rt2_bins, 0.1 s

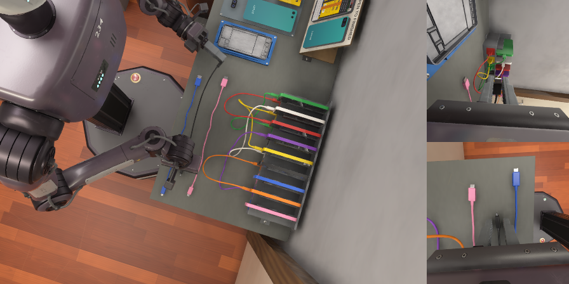R 312 -152 16, 1 -21 -98, -100 -6 0, 21. L 324 206 86, 92 -37 -8, 8 -3 100, 16. Base. Camera 428 -171 1334, -4 10 -99, 95 31 0

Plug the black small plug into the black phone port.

0 128 128 127 128 129 128 255 128 128 128 128 128 128 255 128 128 128
